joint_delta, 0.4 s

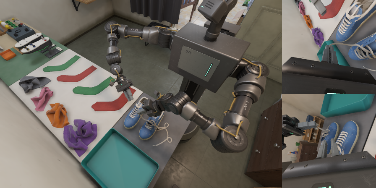R joints 94 71 -111 123 -19 12 -60, 481 -229 189, 30 80 -52, 51 -59 -62, 14. L joints 84 10 -82 109 -58 -35 23, 525 -110 207, 44 -61 -66, -27 61 -75, 1. Torso joints 720. Base. Camera 767 147 920, -41 -39 -83, -65 76 -4

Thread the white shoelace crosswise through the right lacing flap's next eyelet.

R501498500499497498507500 L477473546402438624722499
